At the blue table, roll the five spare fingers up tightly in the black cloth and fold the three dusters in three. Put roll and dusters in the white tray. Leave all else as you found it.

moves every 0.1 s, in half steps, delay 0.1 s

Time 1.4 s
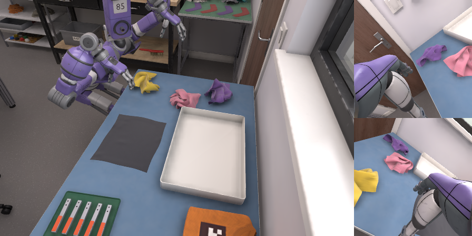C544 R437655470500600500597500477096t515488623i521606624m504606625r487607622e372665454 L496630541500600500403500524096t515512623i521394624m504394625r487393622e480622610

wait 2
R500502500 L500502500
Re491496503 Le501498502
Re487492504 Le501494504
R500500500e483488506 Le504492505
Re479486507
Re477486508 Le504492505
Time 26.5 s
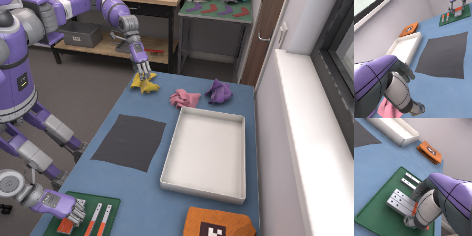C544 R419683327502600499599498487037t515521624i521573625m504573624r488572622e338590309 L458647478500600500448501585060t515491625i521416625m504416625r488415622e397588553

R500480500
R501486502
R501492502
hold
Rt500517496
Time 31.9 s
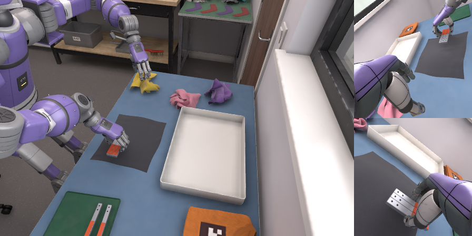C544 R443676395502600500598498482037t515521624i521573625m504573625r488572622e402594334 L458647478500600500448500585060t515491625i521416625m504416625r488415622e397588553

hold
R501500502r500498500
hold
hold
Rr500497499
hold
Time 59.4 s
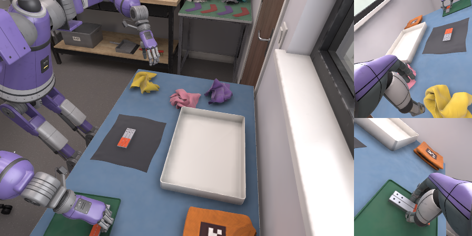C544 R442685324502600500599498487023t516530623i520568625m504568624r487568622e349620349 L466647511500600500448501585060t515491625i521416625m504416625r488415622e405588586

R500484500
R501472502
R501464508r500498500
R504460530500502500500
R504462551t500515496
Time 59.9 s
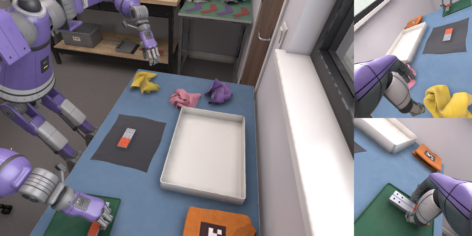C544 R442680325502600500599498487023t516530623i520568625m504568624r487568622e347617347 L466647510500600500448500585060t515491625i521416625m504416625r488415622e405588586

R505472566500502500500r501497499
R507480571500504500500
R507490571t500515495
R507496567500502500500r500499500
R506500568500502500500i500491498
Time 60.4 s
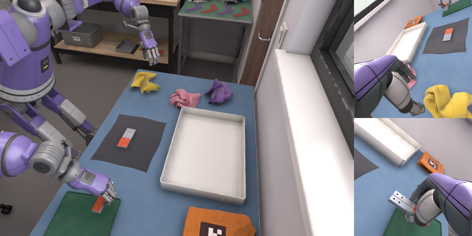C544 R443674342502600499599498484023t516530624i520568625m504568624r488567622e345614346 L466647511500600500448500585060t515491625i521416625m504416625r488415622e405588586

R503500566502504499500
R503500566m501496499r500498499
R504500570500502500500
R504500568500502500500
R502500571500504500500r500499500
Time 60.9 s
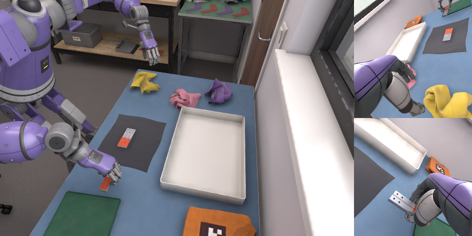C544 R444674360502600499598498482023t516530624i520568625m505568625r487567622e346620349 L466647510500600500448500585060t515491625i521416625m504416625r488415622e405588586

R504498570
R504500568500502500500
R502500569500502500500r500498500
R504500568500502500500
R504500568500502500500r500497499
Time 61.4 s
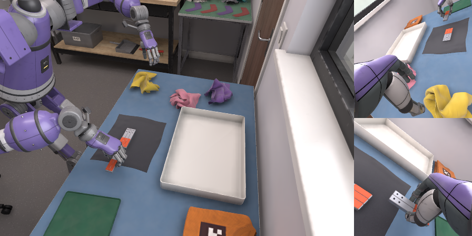C544 R445674378502600499598498479023t516530623i520568625m505568625r487568622e351631355 L466647510500600500448500585060t515491625i521416625m504416625r488415622e405588586

R504500568
R505498566
R505500566
R504504564r500498500
R504508562500502500500e528528533
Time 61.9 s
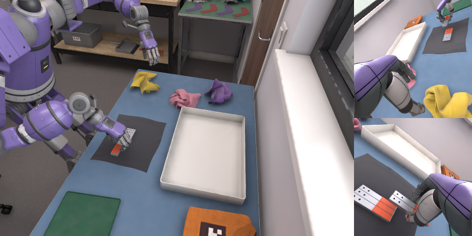C544 R447674396502600499597497478023t516530623i520568625m505568625r487567622e358641364 L466647510500600500448500585060t515491625i521416625m504416625r488415622e405588586

R504516558
R504524551r501497499
R503526541
R504522530
R503514522r500498500
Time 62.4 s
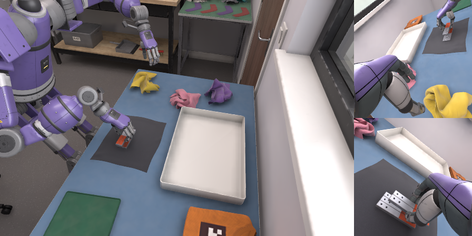C544 R448678411502600499597498477023t516530623i520568625m505568625r487567622e364648373 L466647511500600500448500585060t515491625i521416625m504416625r488415622e405588586

R501508515
hold
Rr500497499
R500500500
hold
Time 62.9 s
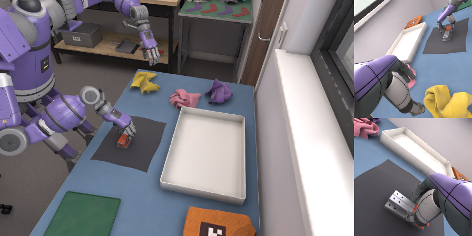C544 R448681414502600499597497477023t516530623i520568625m505568625r487567623e364650375 L466647510500600500448500585060t515491625i521416625m504416625r488415622e405588586

hold
R500500500
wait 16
Rt500515495
hold
hold
hold
R500500500
R500502500
R500506500m500496498
R500506500i500491498
R500506500501498502500
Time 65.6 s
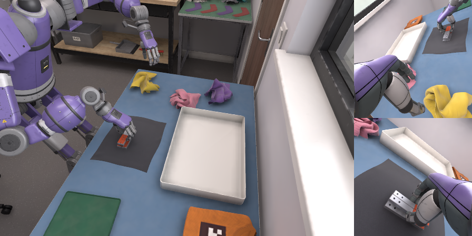C544 R448681414502600499597498477023t516530623i520568625m505568625r487567622e364650375 L466647511500600500448500585060t515491625i521416625m504416625r488415622e405588586

R500506500m500496499
R502506499
R500506500
R500506500
R500508500
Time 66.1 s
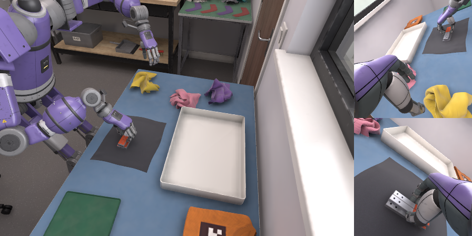C544 R448683414502600499597498478023t516531623i520569625m505568624r487567622e364650375 L466647511500600500448501585060t515491625i521416625m504416625r488415622e405588586

R500500500i500490498
hold
hold
hold
hold
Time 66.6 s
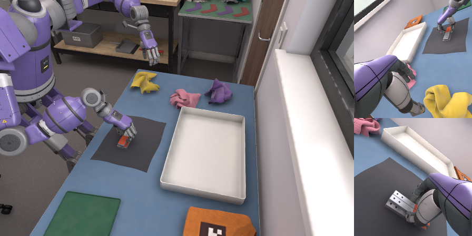C544 R448683414502600499597498478023t516530623i520568625m505568625r487567622e364650375 L466647511500600500448500585060t515491625i521416625m504416625r488415622e405588586

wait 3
Rt500508498i500495499m500498500r500499500
Rt500501500i500499500m500499500r500499500
Rt500499500i500501500m500501500r500501500
Rt500499500i500502500m500502500r500502500
Rt500498500i500502500m500503500r500503500
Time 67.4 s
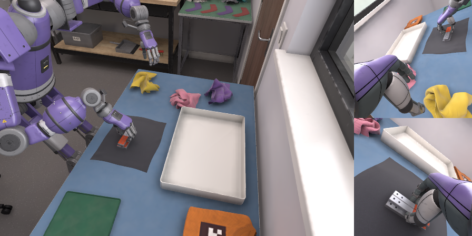C544 R448683414502600499597498478026t516528624i520570626m505569625r487568622e364650375 L466647511500600500448501585060t515491625i521416625m504416625r488415622e405588586

Rt500498500i500503500m500503500r500503500
Rt500497500r500503500
Rt500496500r500504499
Rt500495500
hold
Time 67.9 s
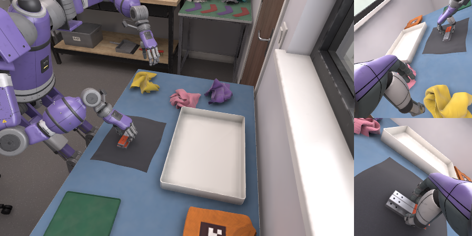C544 R448683414501600499597498478033t516524624i520573626m505573625r487573622e364650375 L466647511500600500448501585060t515491625i521416625m504416625r488415622e405588586

Rt499497501r501500500
hold
hold
R500494500
R500486500
R500474500
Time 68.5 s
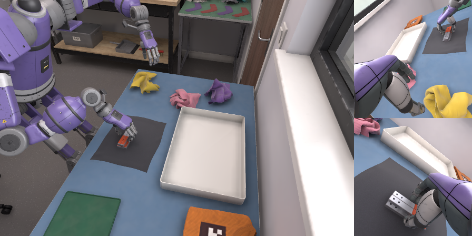C544 R448682414501600499597498478037t515521625i520573626m505573625r488574621e364650375 L466647511500600500448501585060t515491625i521416625m504416625r488415622e405588586

R499468498
R499468496502498499500
R496474493500494500500t500501500i501499500r500499500
R491478484500488500500
R484482478501484502500
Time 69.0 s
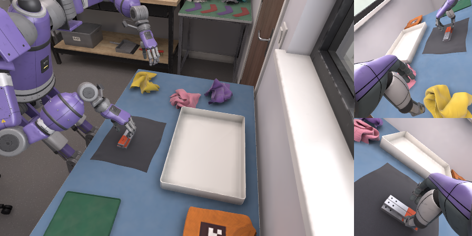C544 R448675413502600499598498481037t515521625i521573626m505573625r488573621e365649374 L466647511500600500448501585060t515491625i521416625m504416625r488415622e405588586

R482486477501482502500
R483492474501482502500
R487496481501486502500
R492498488501490502500
R496500493
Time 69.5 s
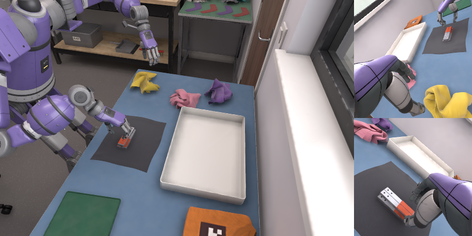C544 R444672407500600500600500496036t515521625i521572626m505573625r488573621e360642365 L466647510500600500448501585060t515491625i521416625m504416625r488415622e405588586

hold
hold
hold
R497500499 L497500491500498500500t500499500i500501500r500501500
R494500496t500501500i500499500m499499501 L492500482500494500500t500492500i500505500m500503500r500503500
R488500489499502498500 L484504463499488498500t500497500i500503500
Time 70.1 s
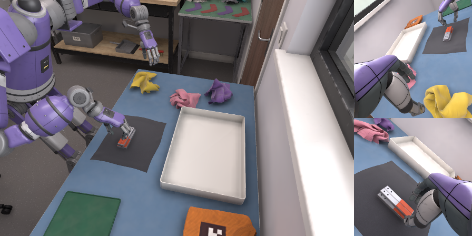C544 R443672407500600500600500497036t515521625i521572626m505573625r488573621e359641364 L466647510500600500447500585060t515491625i521416625m504416625r488415622e405588586

R484502484499504496500m500499500r500499500 L477506449497484499500t500490499i500506500m500504500r500505500
R479502482501506496500 L471510438497480499500t500499500i500502500m500502500r500502500
R477502480501506497500m500499500 L468514430499478498500t500495500i500504500m500502500r500505500
R477504482499506498500 L468518428499476498500t501484497i500510498m500507499
R479504482499506498500t500501500i500499500m500499500r500499500 L470520430497476499500t500497500i500504500m500505500r500504500
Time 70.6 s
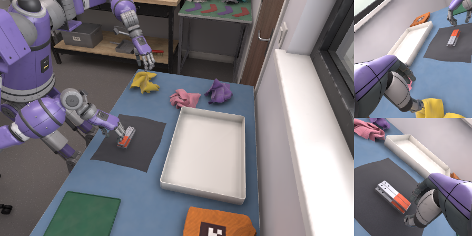C544 R438672403503600500600498493034t515522625i521571626m504571625r488572621e352638361 L459649496502600499435502576047t515483625i521422626m504420625r488420622e412589582

R479504482499506498500 L470524430497476499500m500501500r500503500
R480504484499506498500 L472526434497478499500t500498500i500502500m500501500r500504500e570524443
R480506484499506498500 L472528434497478499500t500501500i500501500m500502500r500502500e572528432
R482506483499506498500t500501500i500499500m500499500 L475530437499478498500t500497500i500503500m500502500r500504500
R483506487 L473532437499478498500t501487497i500508499m500504499
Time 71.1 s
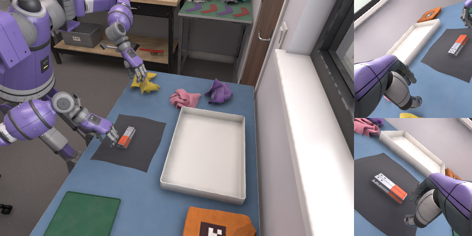C544 R433674398504600499599496487033t515523625i521570626m504571625r488571621e345634358 L452656478503600498420504560033t516475624i521429625m504425625r488426622e430595569

R482508489500504500500r500499500e482480489 L473532437497480499500t499500500i500502500m500504500r500503500
R483508487500506500500 L474534441497480499500t500497500i500502500m500502500
R484508489500506500500t500501500 L477536442500480500500t500497500i500502500m500502500
R484510489500506500500 L477538444500480500500t500504501i500499501m500502501e527552409
R485514488500506500500i500499500m500499500 L475542445500480500500t499505501r500501500e518550410
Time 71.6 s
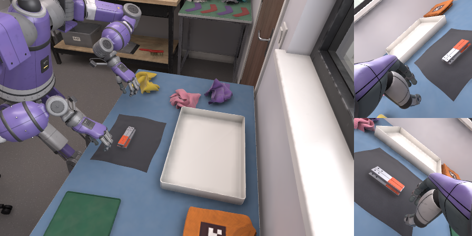C544 R428675395505600499598495483031t515524625i521570626m504570625r488570621e339630356 L445665462505600498410505544023t516470624i521433625m504429625r488430622e443609546

R486518490500506500500 L477548449500482500500i500498500m500501500
R487520492t500501500r500499500 L480550452500484500500
R488524496500504500500 L482550458500486500500
R490522495500504500500 L483546461500486500500
R495516497500504500500 L489534474499490498500
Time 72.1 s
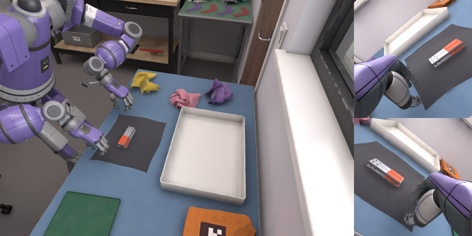C544 R425680392505600499597495478029t515525625i521569626m504569625r488569621e335629356 L439678448505600498404505529028t515475624i521432625m504431625r488431622e444623525

R497510499 L493520485
L498510494500498500500
hold
hold
hold
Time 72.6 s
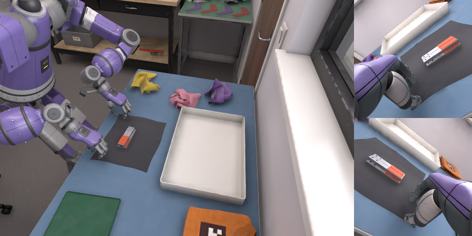C544 R424683392505600499597495476029t515525625i521569626m504569625r488569621e334630357 L437683444505600499403505524028t515475624i521432625m504431625r488431622e442628519

hold
R500502500 L500502500e504494499
R499506498 L500506500
R499510498 L500510500
R500510500 L501512502
R500510500 L501512502
R500510500 L500512500
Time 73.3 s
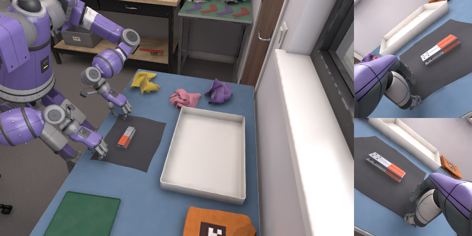C544 R424684391505600499597495476029t515525625i521569626m504569625r488569621e333630358 L437684444505600499403505524028t515475624i521432625m504431625r488431622e442628519

R500508500 L500508500
R500506500 L500504500
hold
hold
hold
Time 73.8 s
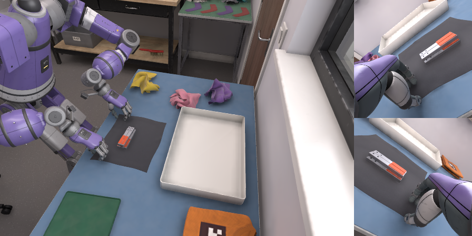C544 R424686391505600499597495476028t515525625i521569626m504569625r488569621e333631358 L437686444505600499403505524028t515475624i521432625m504431625r488431622e441628519

L500502500
R500504500 L500504500
L500506500
hold
Rt499499500 Lt501501500
R502506499t499499499
hold
R499504498i500498500m500499500
Rt500503500i500497499r499495500 L502504499t501498500i500501500r500505500
R504504499t501515497i499491498m500496499r499494500 L504504499t502487497i500507498m500503499
R506504498t503528491i499484495m500492497r500495500 L506504500t503477493i500512497m500506498
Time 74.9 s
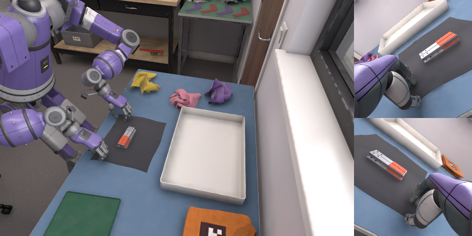C544 R424686391505600499597495476027t515525624i521567625m504568625r488568621e333631358 L437686444505600499403505524028t515475624i521432625m504431625r488432622e441629519

R506504498t504536485i499480493m500489496r500497500 Lt504467487i499517494m500510497r500502500
R504500499t503525488i499485494m500490497r500496500 L504500499t502480492i499511497r500503500
R504502499t502519491r500496500 L504500499t502481490i499514495m500508498r500504500
R504504499t503520490i500483494m500495499r500496500 L504502499t503480490i500516495m500506499r500504500
R504506499t503518491i501484494r500496500 L504506499r500504500
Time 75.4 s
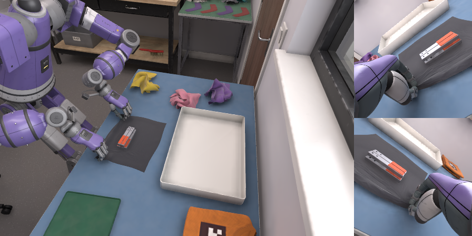C544 R425687391505600499597495476000t516545619i519558623m504557622r487560621e334632359 L438687444505600499403505524000t516454619i520441623m504442622r488438622e441628519

R506506498t503519491i500482494m501495499r500496500 L504506499t503478488i500518493m500505499r500504500
Rt502517492i498485494 L504506501t502480490i499518494r500504500
R504506501t503522489i498482493m500494498r500498500 L507504502t502479489i498519493m500505499
R506506500t503521490m500494498r500498500 L507506502t501480490i497518493r500502500
R506506498t503524488i498481492m500493498 L506506500t502476487i497520491m500505498r500502500
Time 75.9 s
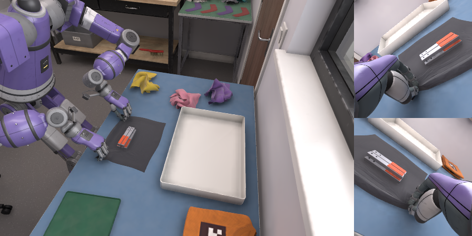C544 R426687391505600499597494477000t516544620i521557624m505555623r487555621e334633359 L439687443505600498403506524000t518454620i523441625m504447622r488444622e441628519

R506506500t503525487i497480491m500492497r500498500 Lt502477488i498520492r500502500
R505504496t504526486 L503506503t503475486i500522491m501505498
Ri502478490m501492496r500498500 Lt504475486i502523491r500501500
Lt504474485i501523490r500501500
Rt506526486m501491496 Lm500506498
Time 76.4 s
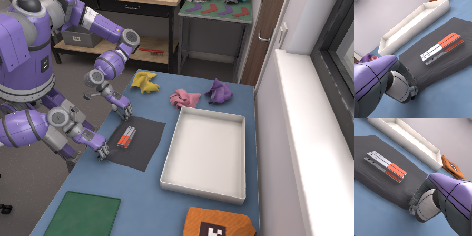C544 R427687391505600499597495477000t514545620i519557625m503555624r487552622e335633359 L440687443505600498403506524000t516454621i519441625m505447622r488446622e441628520

Rt504526486i498478490r500499500 L501506502i503524490
R501506502 Li502524490
Rt504527485m501491496r500499500 Lt504474485r500501500
Ri499477490
Lt503473485i500525489m501506497
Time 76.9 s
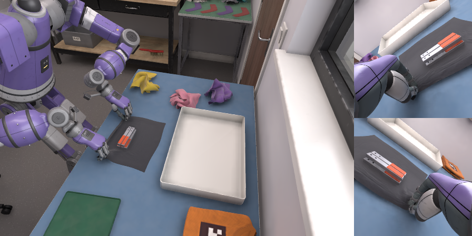C544 R427687391506600499597494477000t514546621i520557625m504554624r487551622e335633359 L440687444506600498403506523000t517453621i519441626m504448623r488447622e441628520

Rm501491495r500499500 Lr500501500
Rt505528484i499476489m500490495 Lm500506497
Li498526489r500502500
hold
Rr500499500 Lt502476485i498527488
